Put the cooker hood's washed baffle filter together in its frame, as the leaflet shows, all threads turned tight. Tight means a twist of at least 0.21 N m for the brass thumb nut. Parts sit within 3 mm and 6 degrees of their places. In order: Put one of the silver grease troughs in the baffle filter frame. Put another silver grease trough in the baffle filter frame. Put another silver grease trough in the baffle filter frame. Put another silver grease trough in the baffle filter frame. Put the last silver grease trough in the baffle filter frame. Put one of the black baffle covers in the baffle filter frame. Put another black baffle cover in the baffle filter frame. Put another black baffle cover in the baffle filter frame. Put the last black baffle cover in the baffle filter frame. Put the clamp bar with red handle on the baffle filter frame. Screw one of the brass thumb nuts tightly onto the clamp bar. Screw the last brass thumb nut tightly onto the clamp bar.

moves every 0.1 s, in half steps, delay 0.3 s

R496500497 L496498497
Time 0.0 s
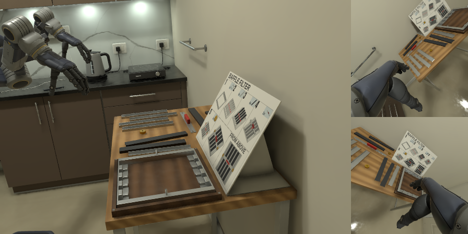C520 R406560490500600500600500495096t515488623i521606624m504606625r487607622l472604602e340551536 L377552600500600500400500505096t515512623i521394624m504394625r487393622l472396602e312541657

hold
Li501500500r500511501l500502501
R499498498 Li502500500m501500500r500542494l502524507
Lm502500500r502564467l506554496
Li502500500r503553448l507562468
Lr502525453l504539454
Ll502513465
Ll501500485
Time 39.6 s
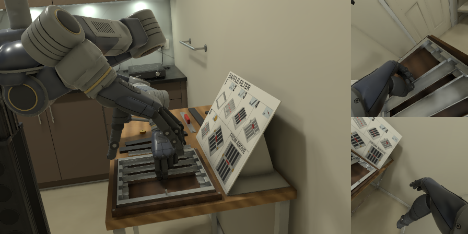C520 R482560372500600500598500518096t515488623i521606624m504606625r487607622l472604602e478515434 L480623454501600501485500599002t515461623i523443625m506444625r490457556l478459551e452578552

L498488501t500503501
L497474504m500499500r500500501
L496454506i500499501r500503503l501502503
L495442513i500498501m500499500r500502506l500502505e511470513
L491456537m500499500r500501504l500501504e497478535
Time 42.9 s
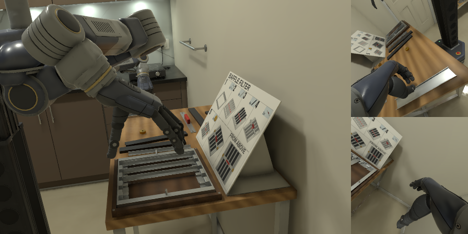C520 R482560372500600500598500518096t515488623i521606624m504606625r487607622l472604602e478515434 L450616613500600499483501599008t515465624i523442626m506442625r490459566l478461560e385566600

hold
hold
hold
hold
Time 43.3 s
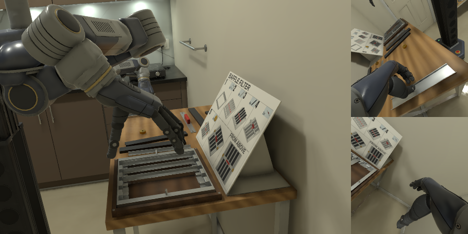C520 R482560372500600500598500518096t515488623i521606624m504606625r487607622l472604602e478515434 L450619613500600500483500599008t515465624i523442626m506442625r490459566l478461560e385567600

L498498496
L500496496
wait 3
L498514496
L498530496
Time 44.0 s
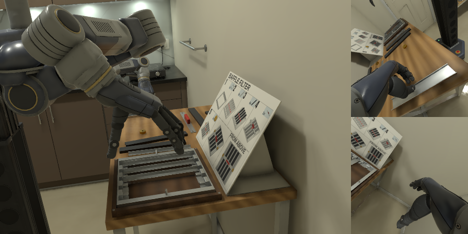C520 R482560372500600500598500518096t515488623i521606624m504606625r487607622l472604602e478515434 L450619613500600500483500599008t515465624i523442626m506442625r490459566l478461560e385567600

L497530499
L497522499
hold
L499502498
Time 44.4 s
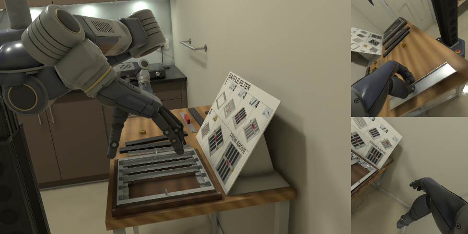C520 R482560372500600500598500518096t515488623i521606624m504606625r487607622l472604602e478515434 L450624613500600500483500599008t515465624i523442626m506442625r490459566l478461560e386570599

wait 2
Lt500496500i500505500m500505500
hold
Lt500496500i500506500m500505500
Lt500495500i500501499m500500499
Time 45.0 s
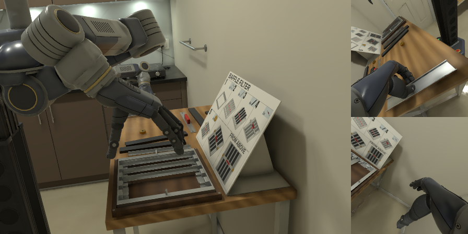C520 R481560372500600500598500518096t515488623i521606624m504606625r487607622l472604602e478515434 L450625613500600500483500599008t515465624i523442626m506442625r490459566l478461560e386570599

Lt500495500
Lt500495500
Lt500496498i499505499m500504499
Lt501490496i499509498m500507498r500500497l500500498
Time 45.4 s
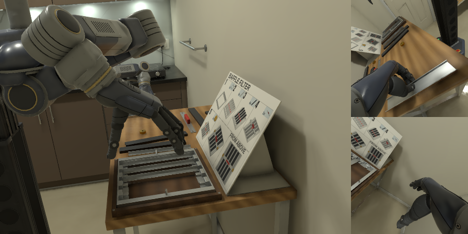C520 R482560372500600500598500518096t515488623i521606624m504606625r487607622l472604602e478515434 L450625612500600500483500599002t515462625i524445626m506445626r490459566l478461560e386570599

Lt501485493i498511496m499510496l501500497
hold
Lt501484494i497509497r500500497l501499497
Lt502485494i498509497
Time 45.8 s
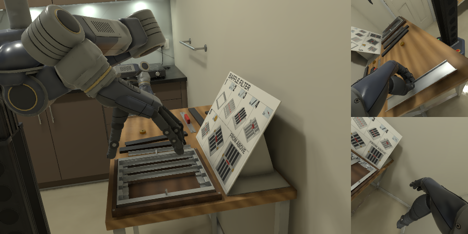C520 R482560372500600500598500518096t515488623i521606624m504606625r487607622l472604602e478515434 L450625613500600500483500599000t515459624i524446626m506446625r490459565l478461559e386570599

Lr500500497l500500498
Lr500500497l500500498
hold
L498494501r500499497l500499498e499490503
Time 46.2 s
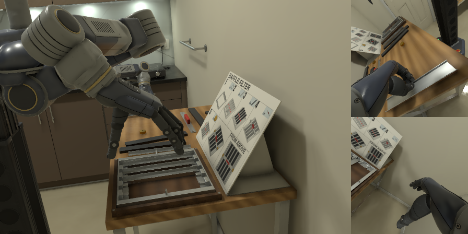C520 R481560372500600500598500518096t515488623i521606624m504606625r487607622l472604602e478515434 L450625612500600500483500599000t515459624i524447626m506447625r490459561l479460555e386570599

L498482501
L498460496l500499498
L498436492r499499498
L501428475
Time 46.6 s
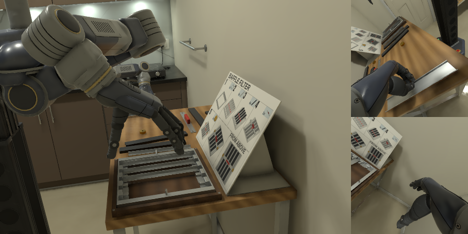C520 R482560372500600500598500518096t515488623i521606624m504606625r487607622l472604602e478515434 L450624613500600500483500599000t515459624i524447626m506447625r490459558l479459553e386569599

L507438450e484484503
L514458422503500501500e482496500
L519482396e486514493
L523496376503500501500e493526490
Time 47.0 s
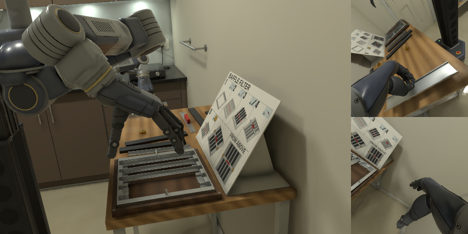C520 R481560372500600500598500518096t515488623i521606624m504606625r487607622l472604602e478515434 L450612609500600500483500599000t515459624i524447626m506447625r490458556l478459552e383565600

L524498369504500500500e505524491
L525500366504500500500e517522494
L525500366503500501500e530518497
L525500366503500501500e541516498
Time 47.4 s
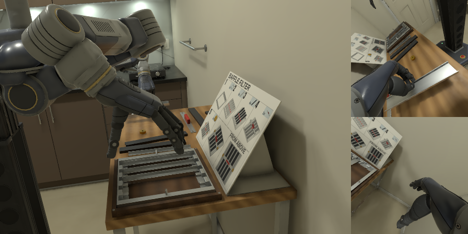C520 R482560372500600500598500518096t515488623i521606624m504606625r487607622l472604602e478515434 L455608585499600503484497599000t515459624i524447626m506447625r490458556l478459551e381569599

L526498365502500499500e556510497
L525498366502500499500i497510496r500499499e571508495
L525500366504500500500e585504493
L525500366e600498486
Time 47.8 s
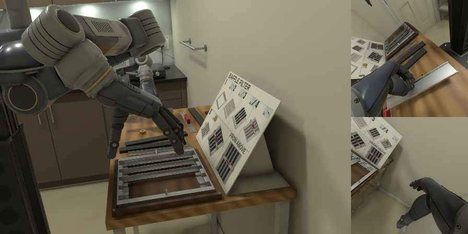C520 R482560372500600500598500518096t515488623i521606624m504606625r487607622l472604602e478515434 L461608552499600507484493598000t515459624i524447626m506447625r490458556l478459551e390572598

L525498366504500498500e609494477
L525498366504500500500e618494464
L525500366e621492447
L526500365504498498500e619488434
